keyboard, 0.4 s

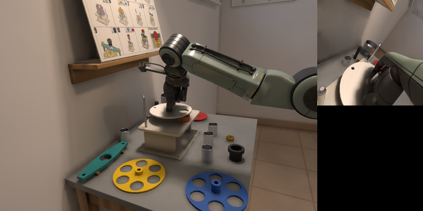R 32 265 722, -9 99 6, 24 -4 97, 8, tips 23 37 128, 24 73 131, 8 54 76, -13 52 67. Camera 397, -2 32 95, 100 6 0

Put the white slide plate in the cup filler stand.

> f2 x8
